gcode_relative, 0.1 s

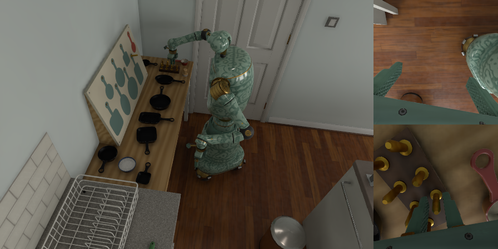R 510 -439 832, 0 0 -100, -30 -95 0, 25. L 159 457 696, 2 -1 -100, -24 -97 0, 110. Base. Camera 152 1544 2218, 7 -67 -73, -99 -14 4

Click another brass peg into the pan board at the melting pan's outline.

T1 G91 G1 X0.7 Y0.0 Z-2.5
